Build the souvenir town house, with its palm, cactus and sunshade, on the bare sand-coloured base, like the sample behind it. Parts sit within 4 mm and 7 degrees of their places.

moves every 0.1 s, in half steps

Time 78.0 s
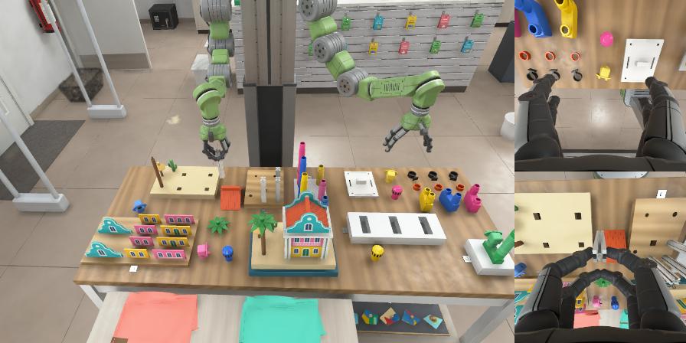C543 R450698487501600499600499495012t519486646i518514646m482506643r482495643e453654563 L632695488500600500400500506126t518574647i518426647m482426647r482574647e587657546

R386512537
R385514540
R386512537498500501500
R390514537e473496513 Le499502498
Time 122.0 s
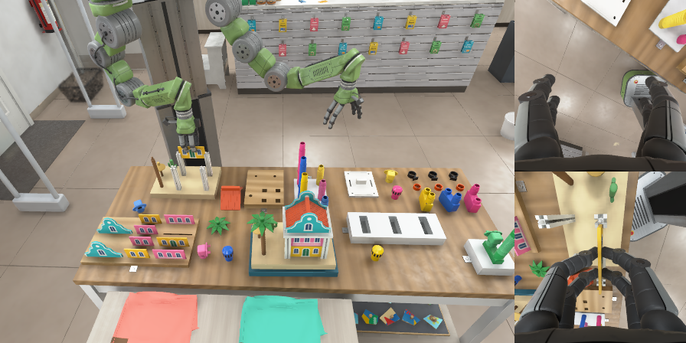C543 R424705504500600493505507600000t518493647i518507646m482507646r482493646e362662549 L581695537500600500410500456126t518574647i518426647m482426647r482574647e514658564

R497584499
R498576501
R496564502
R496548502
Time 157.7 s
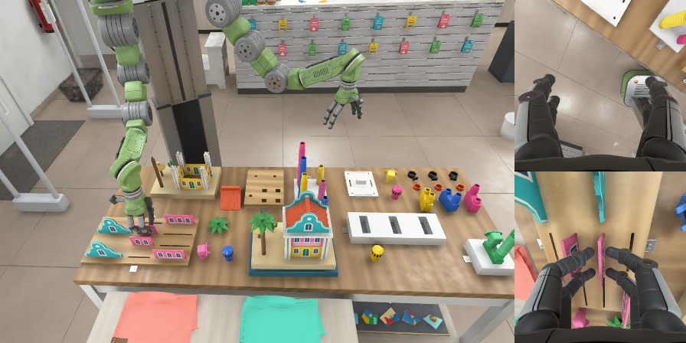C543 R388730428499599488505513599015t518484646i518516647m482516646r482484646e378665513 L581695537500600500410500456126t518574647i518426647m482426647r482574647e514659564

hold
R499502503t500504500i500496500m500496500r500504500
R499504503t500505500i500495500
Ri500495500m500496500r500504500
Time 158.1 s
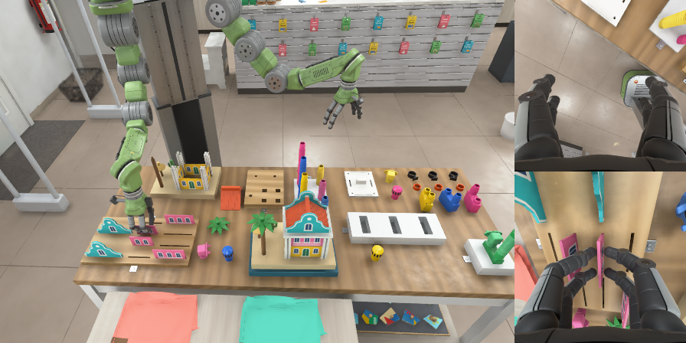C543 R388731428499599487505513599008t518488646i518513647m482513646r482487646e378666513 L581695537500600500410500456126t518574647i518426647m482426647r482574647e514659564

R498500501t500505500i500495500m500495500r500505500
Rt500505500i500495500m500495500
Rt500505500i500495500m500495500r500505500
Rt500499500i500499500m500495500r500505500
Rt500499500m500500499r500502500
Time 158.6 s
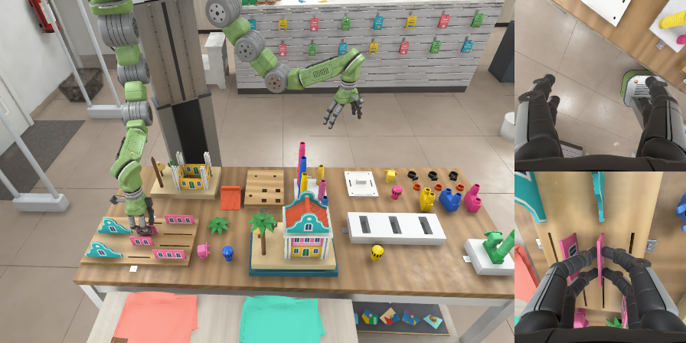C543 R388731428499599487505513599002t518492647i518509647m482509647r482491647e378666513 L581695537500600500410500456126t518574647i518426647m482426647r482574647e514659564

Rt500508497i500489495m500491496r500509496
R498492501t500515493i500480490m500482490r500518490
R498480501t500519491i500474486m500475486r500524486
R498468501t500517491
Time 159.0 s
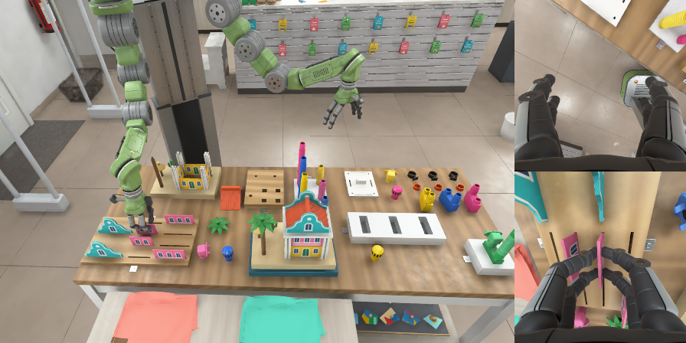C543 R388729428499599487505513599000t518493646i518508647m482508646r482493646e378665513 L581695537500600500410500456126t518574647i518426647m482426647r482574647e514659564

R501456506502504499500
R520440532503530496500r500522488
R544430563504560495500
R555428579506578494500
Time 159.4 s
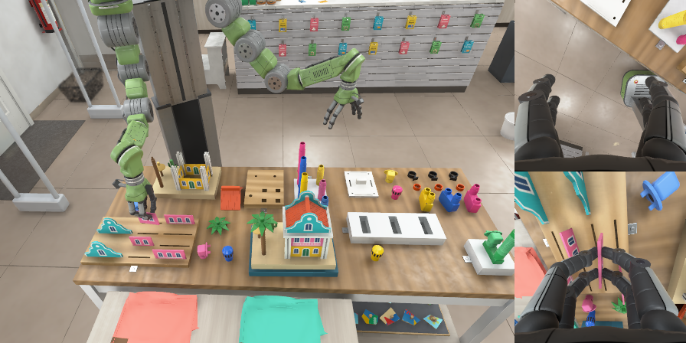C543 R393717435499599489527511596000t518493646i518507646m482507646r482493646e378664518 L581695536500600500410500456126t518574647i518426647m482426647r482574647e514659564

R561430585507586496500
R563432586507590496500
R561434585505592497500
R557438587505592497500e505468529
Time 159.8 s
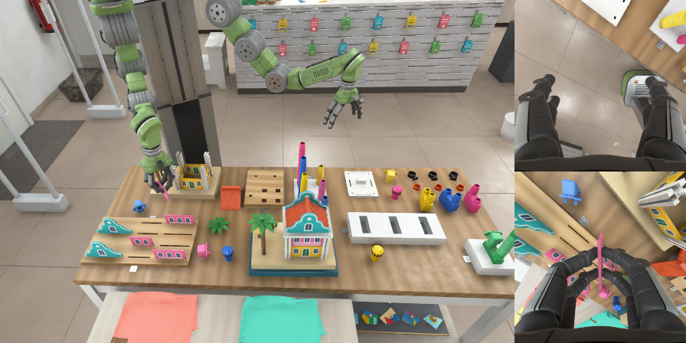C543 R407701454495600493581508558000t519493646i518507646m482507646r482493646e380662526 L581695537500600500410500456126t518574647i518426647m482426647r482574647e514659564

R549442594506588499500e497450536 Le500494500
R527454608504576500500e480450554
R506468620503560501500e463460570 Le500498500
R484484621503540501500e450478575
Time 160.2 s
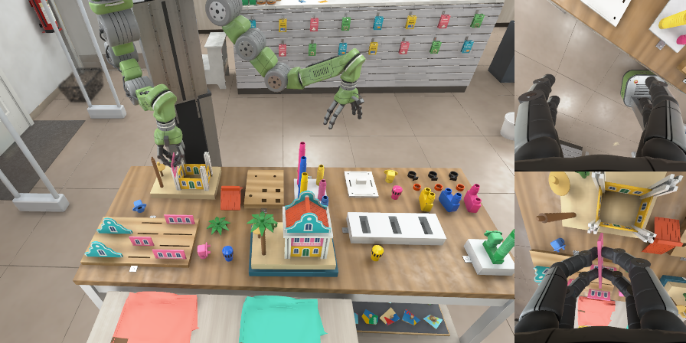C543 R414691477493600498600507506000t519493646i518507646m482507646r482493646e375652538 L581695537500600500410500456126t518574647i518426647m482426647r482574647e514658564

R471498609503524501500e444496572
R474508573503512501500e458500548
R483512539
R490510515
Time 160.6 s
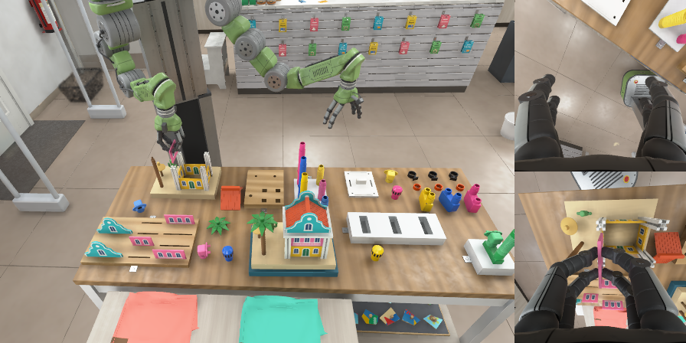C543 R409692494493600499600507494000t518493646i518507646m482507646r482493646e366652550 L581695537500600500410500456126t518574647i518426647m482426647r482574647e514659564

hold
R498500501
hold
hold
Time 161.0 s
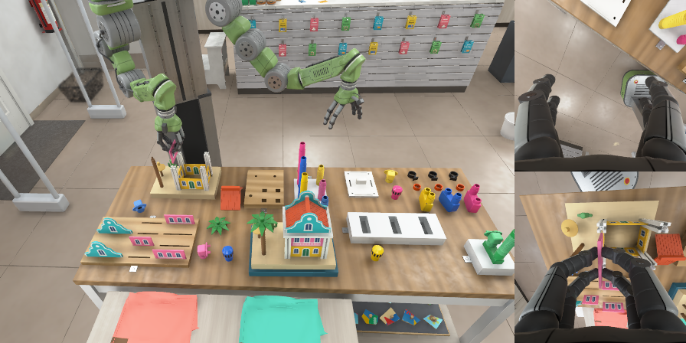C543 R409692494493600500600507494000t518493646i518507646m482507646r482493646e366652550 L581695536500600500410500456126t518574647i518426647m482426647r482574647e514659564

R496500502
R496502502
R496506500502500499500
R497510499
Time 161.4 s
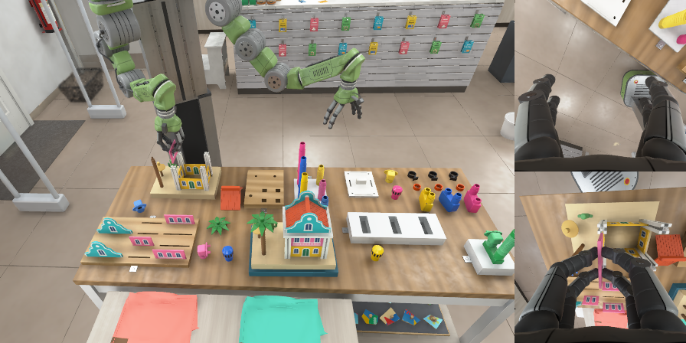C543 R409692494493600500600507494000t518493646i518507646m482507646r482493646e366653550 L581695537500600500410500456126t518574647i518426647m482426647r482574647e514659564

R498516501
R496518502
R496518502
R498514501
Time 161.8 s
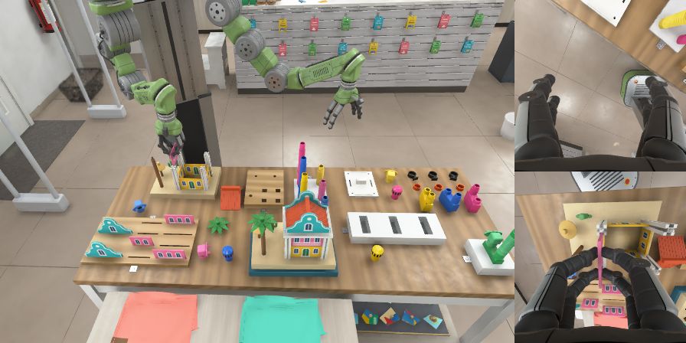C543 R409697494493600501600507494000t518493646i518507646m482507646r482493646e366655550 L581695537500600500410500456126t518574647i518426647m482426647r482574647e514659564

R498506501t500517491i500475486m500477488r500521489
hold
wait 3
R496500500
hold
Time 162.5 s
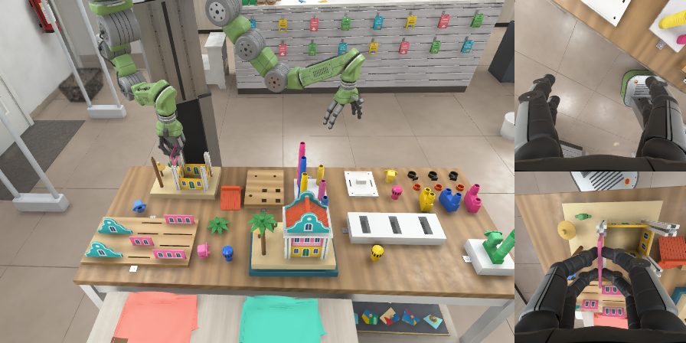C543 R409697494493600501600507494000t519493646i518507646m482507646r482493646e366656550 L581695537500600500410500456126t518574647i518426647m482426647r482574647e514659564

hold
hold
R496524502
R496546502
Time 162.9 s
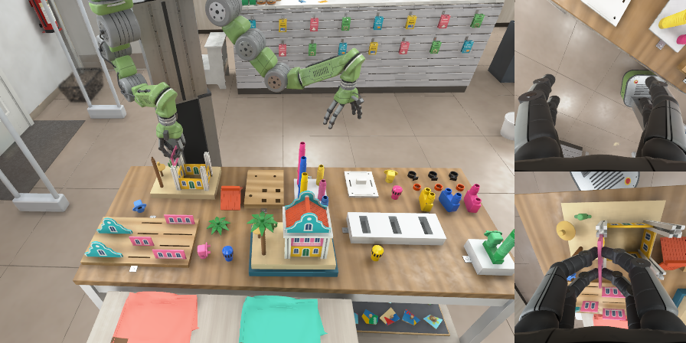C543 R409701494493600501600507494000t519493646i518507646m482507646r482493646e366658551 L581695537500600500410500456126t518574647i518426647m482426647r482574647e514659564

R498550501
R498544501
R498534501
R498522501
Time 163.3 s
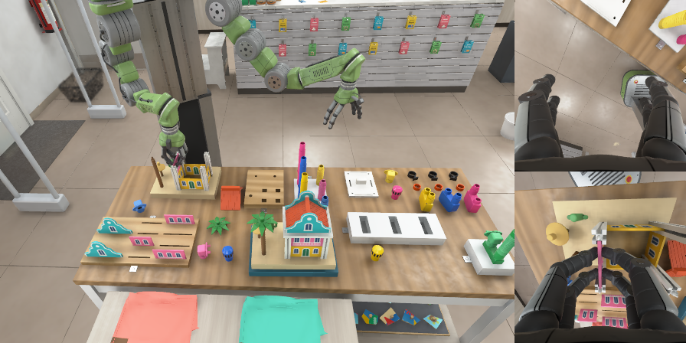C543 R409709494493600501600507494000t519493646i518507646m482507646r482493646e365663551 L581695537500600500410500456126t518574647i518426647m482426647r482574647e514659564

R498510501
hold
R496502502
hold
Rt500513493i500480489m500482491r500516492
Rt500505498i500493497m500494498r500506498
R496500502t500499500i500501500m500501500r500499500
R496498502t500499500i500501500m500501500r500499500
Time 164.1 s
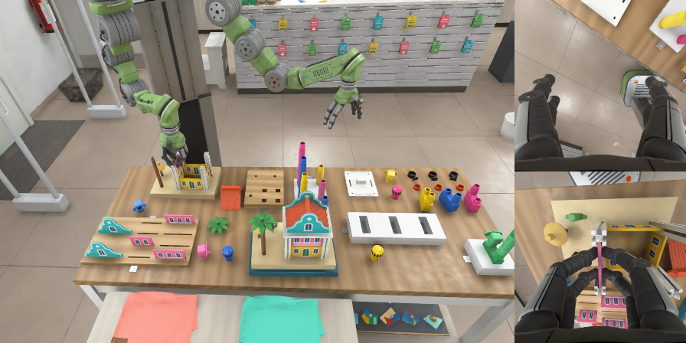C543 R409711494493600501600507494000t519493646i518508647m482508646r482492646e365664551 L581695537500600500410500456126t518574647i518426647m482426647r482574647e514659564

R496498502t500498500i500502500m500502500r500498500
Rt500498500i500502500m500502500r500498500
Rt500494500i500505500m500506500r500495500
Rt500494500i500506500m500506500r500494500
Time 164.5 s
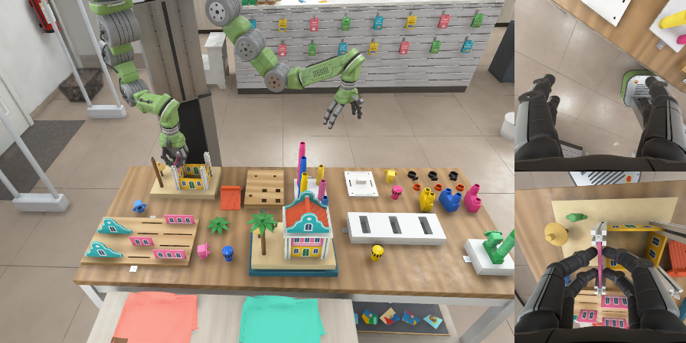C543 R409710494493600501600507494009t518488647i518512647m482512646r482488646e365664551 L581695537500600500410500456126t518574647i518426647m482426647r482574647e514659564

hold
hold
R496488502t500499500i500501500
R496474502
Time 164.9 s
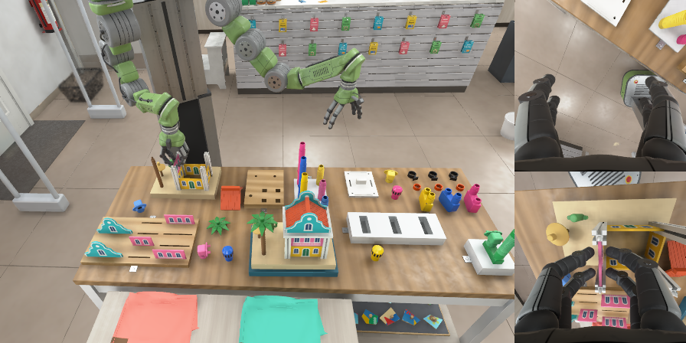C543 R409709494493600501600507495015t518485647i518516647m482516647r482484646e365663551 L581695537500600500410500456126t518574647i518426647m482426647r482574647e514659564

R497458499
R499452494
R502462458500492500500
R508478418500484500500e548480446
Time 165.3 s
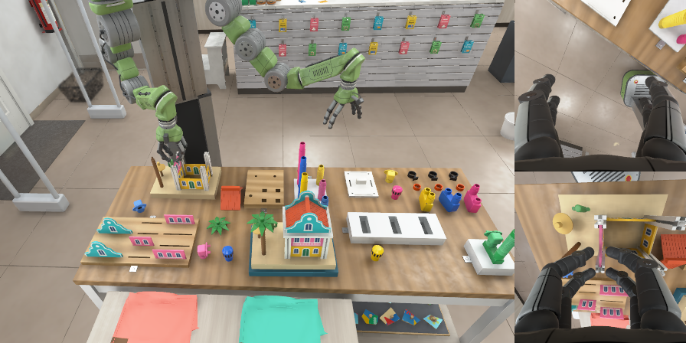C543 R410700488493600500600507499016t518484647i518516647m482516647r482484647e368659548 L581695537500600500410500456126t518574647i518426647m482426647r482574647e514659564

R510492394500476500500e553480430 Le500498500
R507502384499470498500e550490425
R498510385497462499500e541500425
R490516389496452497500e530500429
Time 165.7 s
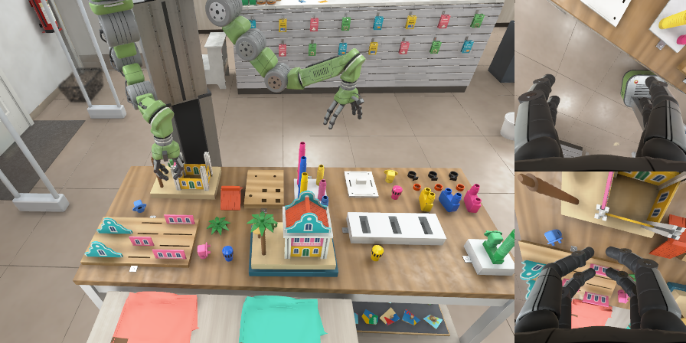C543 R411701463493600499597507524016t518484647i518516647m482516647r482484647e379656532 L581695536500600500410500456126t518574647i518426647m482426647r482574647e514659564

R474528398496438497500
R459536404495426498500
R449542412495420498500
R446544413493420499500
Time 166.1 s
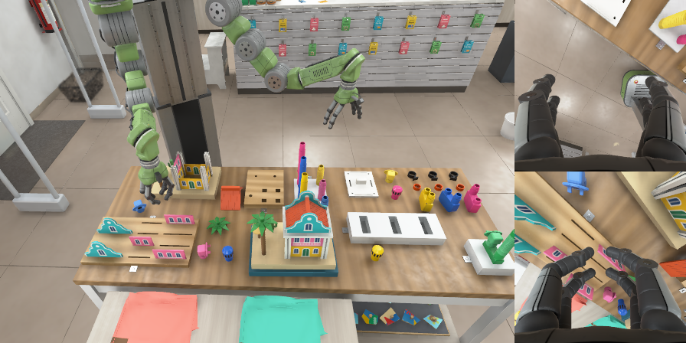C543 R402710442496600495570506571016t518484647i518516647m482516647r482484647e381656519 L581695537500600500410500456126t518574647i518426647m482426647r482574647e514659564

R444544410494422501500
R447544411492426502500
R447544412492430502500
R451544419493436504500
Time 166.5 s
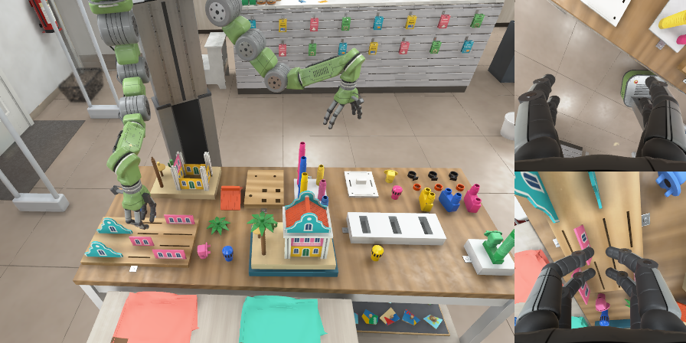C543 R391719422499600491523509597016t518484647i518516647m482516647r482484647e380656506 L581695537500600500410500456126t518574647i518426647m482426647r482574647e514659564

R464534442493454504500
R481526469494474501500
R492530490
R497536499
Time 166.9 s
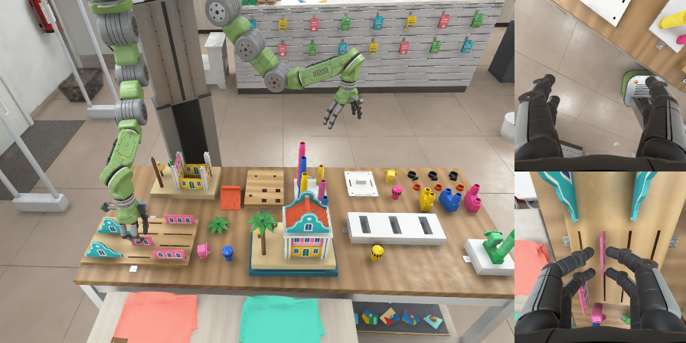C543 R387725416500599488506512599016t518484647i518516647m482516647r482484647e378655500 L581695536500600500410500456126t518574647i518426647m482426647r482574647e514659564

R499532503
R500524500
R501514502500500500500
R499504503
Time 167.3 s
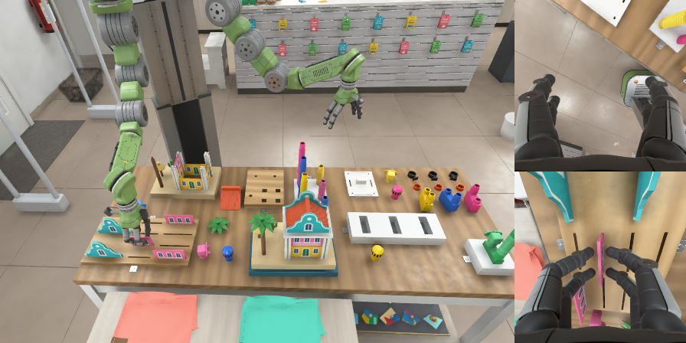C543 R388731416500599488506512599016t518484647i518516647m482516647r482484647e379657499 L581695537500600500410500456126t518574647i518426647m482426647r482574647e514659564

hold
hold
hold
hold
R498502501500498500500t500505500i500495500m500495500r500505500
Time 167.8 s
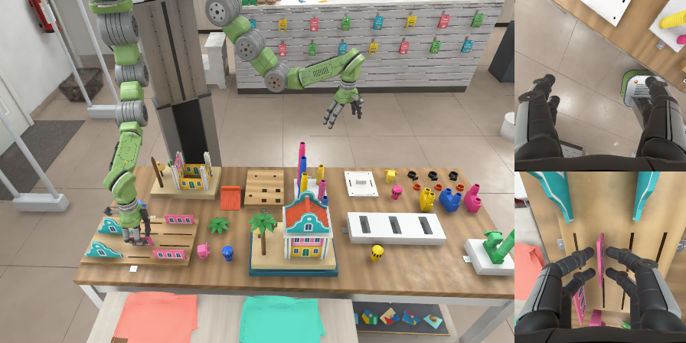C543 R388731416500599488506512599016t518484647i518516647m482516647r482484647e378657499 L581695537500600500410500456126t518574647i518426647m482426647r482574647e514659564

hold
R499502503t500505500i500495500m500495500r500505500
Rt500505500i500494500m500495500r500505500
Rt500505500i500494500m500495500r500505500
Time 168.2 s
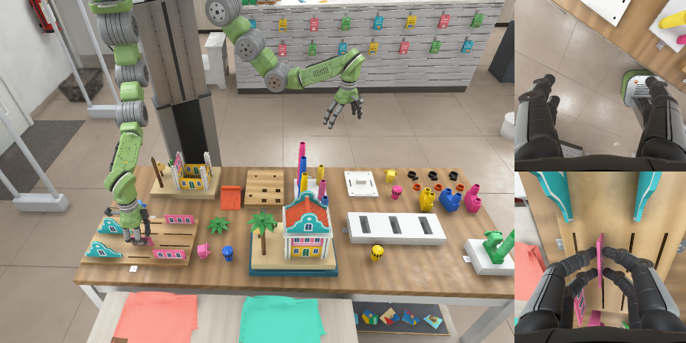C543 R388732416500599488505512599005t518490647i518511647m482511647r482489647e379657499 L581695537500600500410500456126t518574647i518426647m482426647r482574647e514659564

Rt500505500i500494500m500495500r500505500
Rt500500499i500499500m500499500r500503500
R498500501t500507497i500489495m500491496r500509496
R498498501t500513493i500480489m500482490r500518490
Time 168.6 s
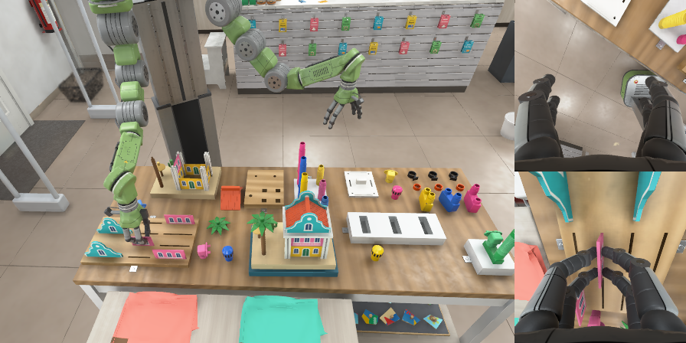C543 R388731416500599488505512599002t519491647i518509648m482509647r482491647e379657499 L581695537500600500410500456126t518574647i518426647m482426647r482574647e514659564

R498490501t500518491i500474485m500475486r500524486
R498480501
R498468501i500476486m500477487
R501456506498496501500
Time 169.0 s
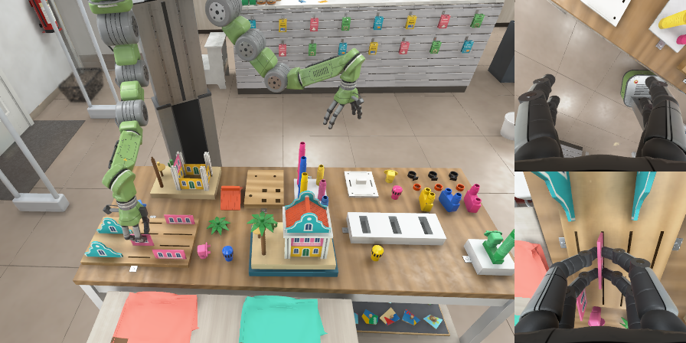C543 R388728416500599488505512599000t519493646i518507647m482507646r482493646e378656500 L581695537500600500410500456126t518574647i518426647m482426647r482574647e514659564

R522448536501480502500
R545444573504462503500
R557444592504452503500
R563446598504448503500
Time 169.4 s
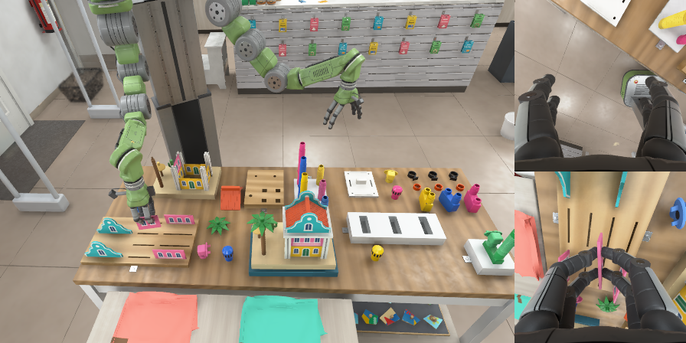C543 R394717426501599488485512598000t519493646i518507646m482507646r482493646e380656512 L581695536500600500410500456126t518574647i518426647m482426647r482574647e514659564

R563448598506446503500
R561450594506446503500
R560450593505444502500
R561448594505440502500
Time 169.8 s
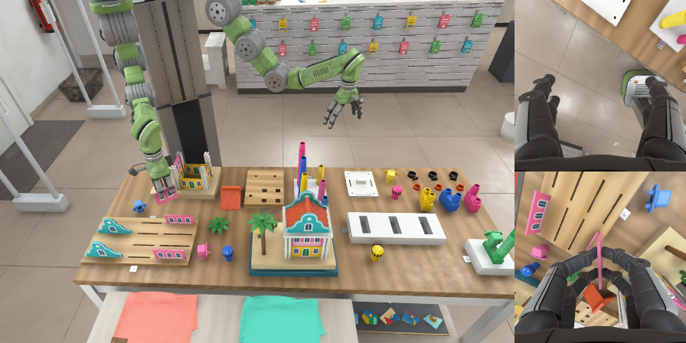C543 R410704450502600491443508582000t519493646i518507646m482507646r482493646e380653526 L581695537500600500410500456126t518574647i518426647m482426647r482574647e514659564

R560450597504436500500
R561456599504434500500e492490536
R563466602504434500500e492500532
R561476603506436499500e491502525
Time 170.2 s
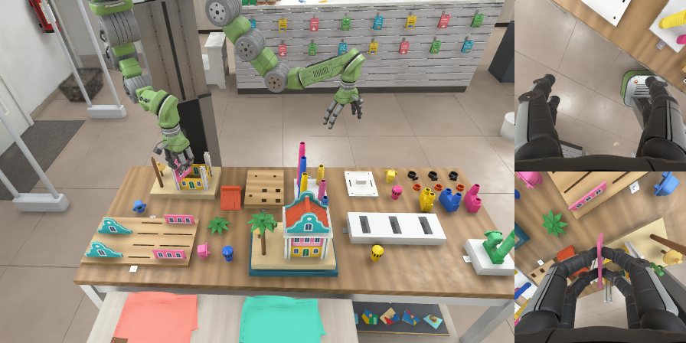C543 R424694471505600495411506546000t519493646i518507646m482507646r482493646e378651535 L581695537500600500410500456126t518574647i518426647m482426647r482574647e514659564

R561484603505440497500e491502521
R556490595504446498500
R539500567504462498500
R518506538502478499500
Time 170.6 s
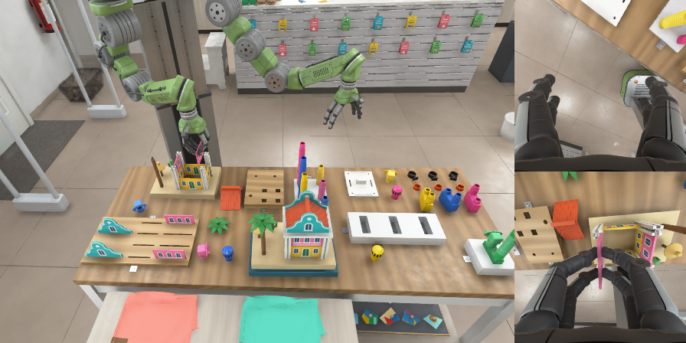C543 R436692490506600499401506509000t519493646i518507646m482507646r482493646e376650539 L581695537500600500410500456126t518574647i518426647m482426647r482574647e514659564

R506506515
R500502504
hold
R496500502502500499500
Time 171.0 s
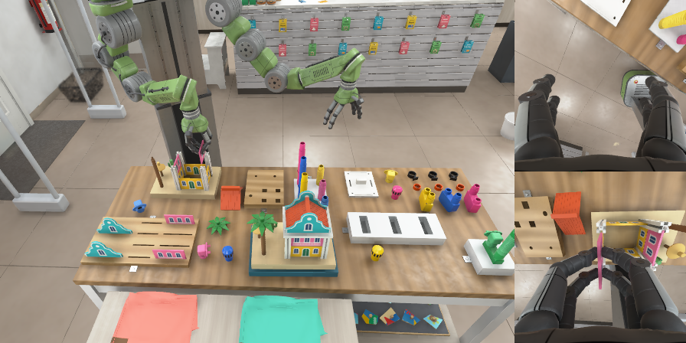C543 R437693492506600499400506506000t519493646i518507646m482507646r482493646e375651539 L581695537500600500410500456126t518574647i518426647m482426647r482574647e514659564

hold
R497500499501500497500
R499502498501502497500
R497508499
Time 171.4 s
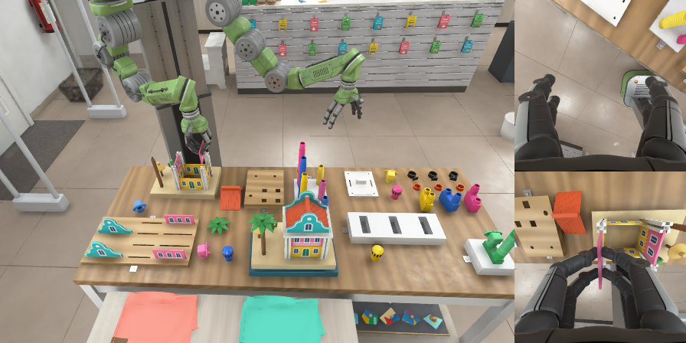C543 R437693492508600500400508506000t519493646i518507646m482507646r482493646e375651539 L581695537500600500410500456126t518574647i518426647m482426647r482574647e514659564

R497516499
R498518501
R496516502
R496510502
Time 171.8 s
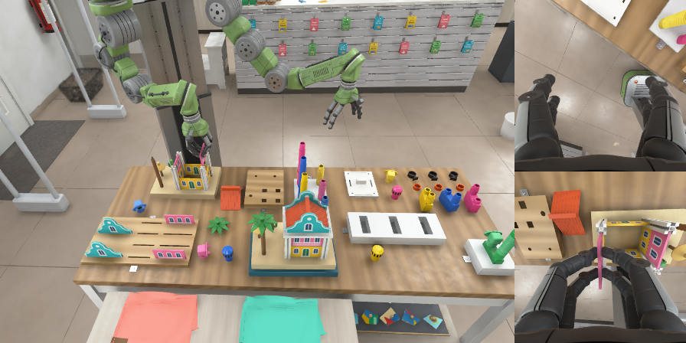C543 R438697492508600500400508506000t519493646i518507646m482507646r482493646e375653540 L581695537500600500410500456126t518574647i518426647m482426647r482574647e514659564

R498502501499500498500
hold
hold
R496524502
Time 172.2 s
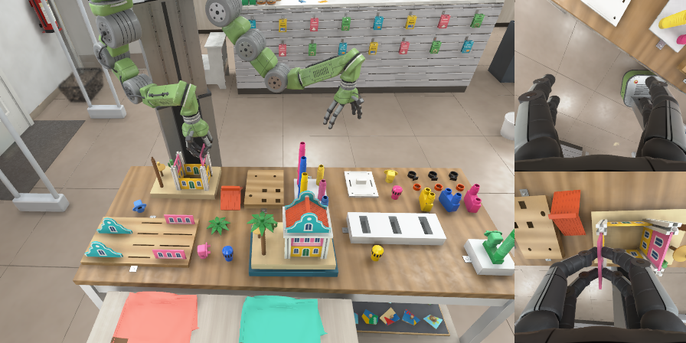C543 R438698492508600500401508506000t519493646i518507646m482507646r482493646e375653540 L581695537500600500410500456126t518574647i518426647m482426647r482574647e514659564

R496546502
R497550499
R497542499
R496534502
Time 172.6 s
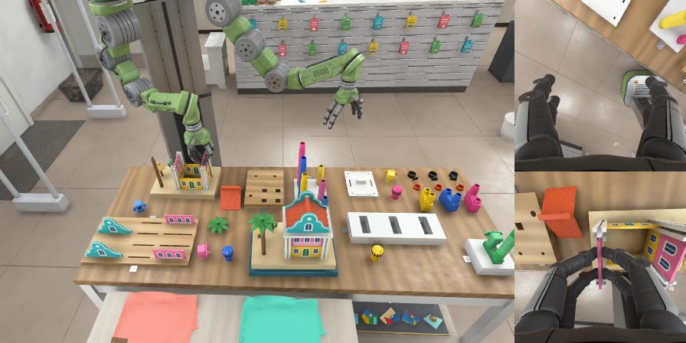C543 R438708492508600500401508506000t519493646i518507646m482507646r482493646e374658541 L581695537500600500410500456126t518574647i518426647m482426647r482574647e514659564

R496524502
R498512501
hold
hold
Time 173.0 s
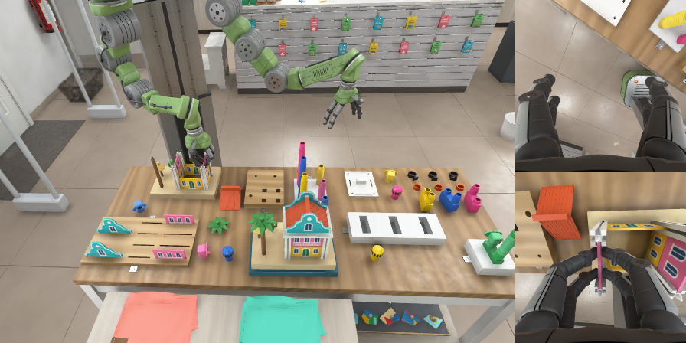C543 R438711492508600500401508506000t519493646i518507646m482507646r482493646e374659541 L581695537500600500410500456126t518574647i518426647m482426647r482574647e514659564

R496498502
Rt500513493i500481490m500483491r500517491
Rt500504498i500493497m500494497r500506497
R498498501t500499500i500501500m500501500r500499500
R498496501t500499500i500501500m500501500r500499500
Rt500498500i500502500m500501500r500499500
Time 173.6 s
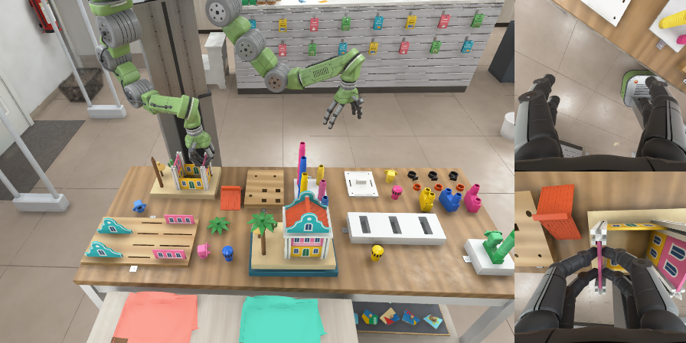C543 R438711492508600500401508506002t518491647i518509647m482509646r482491647e374659541 L581695537500600500410500456126t518574647i518426647m482426647r482574647e514659564

Rt500498500i500502500m500502500r500498500
R496498500t500494500i500506500m500505500r500495500
Rt500494500m500507500r500493500
Rm500505500r500495500
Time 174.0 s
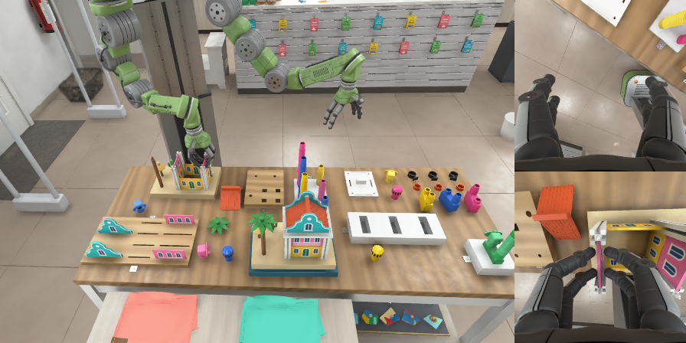C543 R438710492508600500401508506013t518485647i518514647m482514646r482486646e374659541 L581695537500600500410500456126t518574647i518426647m482426647r482574647e514659564

R498498501
R498490501r500499500
R498476501
R496462502
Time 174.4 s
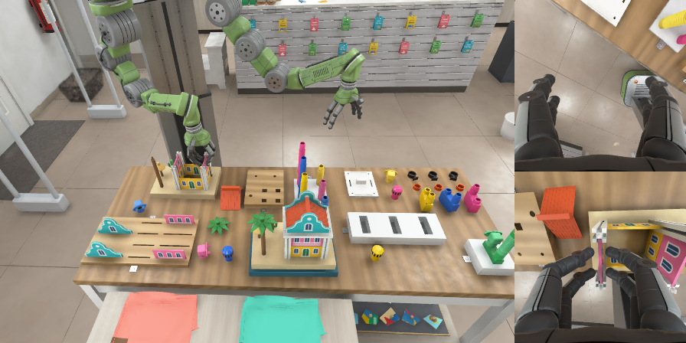C543 R438707492508600500401508506015t518484647i518516647m482516646r482484647e374658541 L581695537500600500410500456126t518574647i518426647m482426647r482574647e514659564

R495452498500502500500
R484456467501524502500
R472470429501554502500
R465488403499574503500
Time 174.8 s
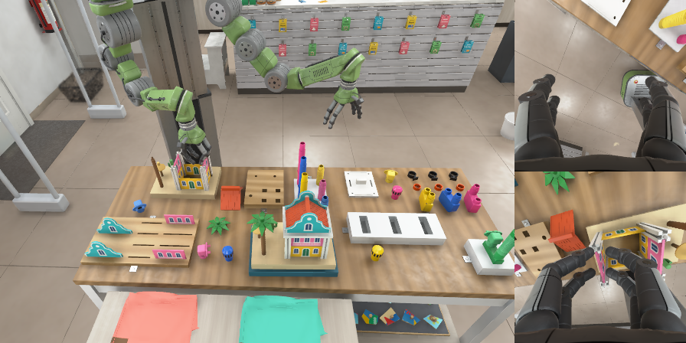C543 R435699484508600499404508526015t518484647i518516647m482516646r482484647e377655538 L581695537500600500410500456126t518574647i518426647m482426647r482574647e514659564

R459504392499582503500
R457528396496584502500
R458552407496582500500
R462564414496582500500
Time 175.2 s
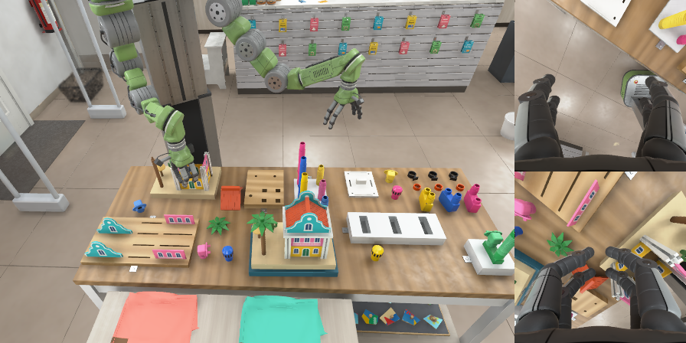C543 R425707459504600494443507582015t518484647i518516647m482516646r482484647e382659528 L581695536500600500410500456126t518574647i518426647m482426647r482574647e514659564

R463566415495584498500
R464564417494582497500
R468562424494574497500
R476548447494552497500
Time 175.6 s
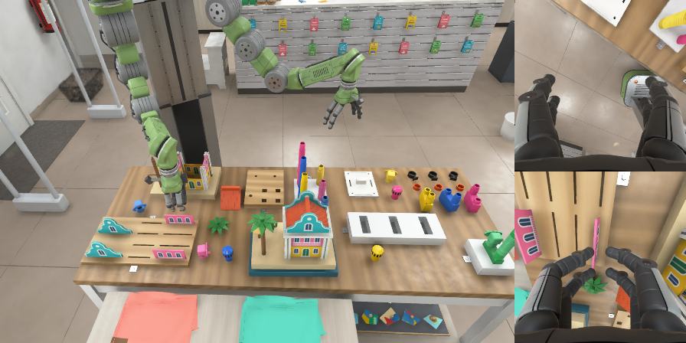C543 R418721442501600490497510599015t518484647i518516647m482516646r482484647e385664518 L581695537500600500410500456126t518574647i518426647m482426647r482574647e514659564

R488530474495528498500
R493514492
R498504501497502499500
hold
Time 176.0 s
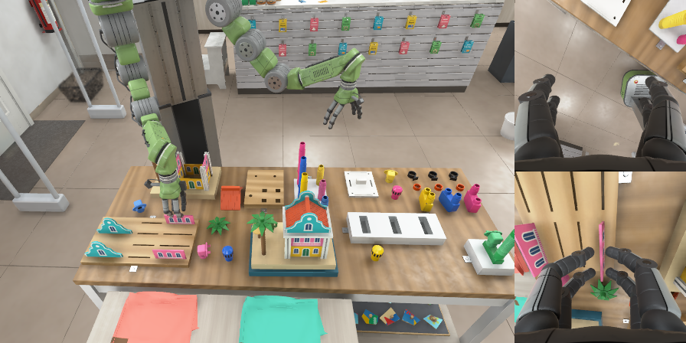C543 R417724440500599488505512599015t518484647i518516647m482516646r482484647e385665517 L581695537500600500410500456126t518574647i518426647m482426647r482574647e514659564

hold
R497514499
R496528497498498501500
R496534497
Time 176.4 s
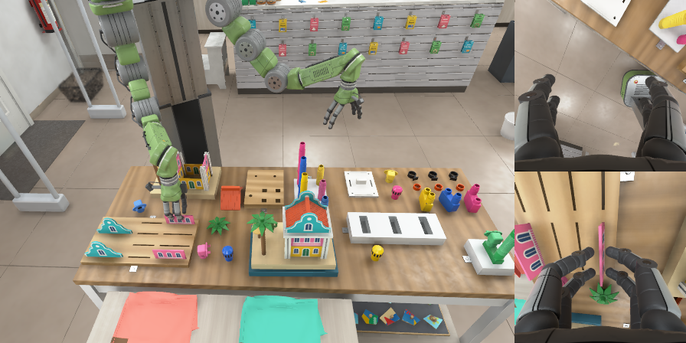C543 R417728439500599488504512599015t518484647i518516647m482516646r482484647e385666517 L581695537500600500410500456126t518574647i518426647m482426647r482574647e514659564

R498528501
R496516502500500500500
hold
hold
hold
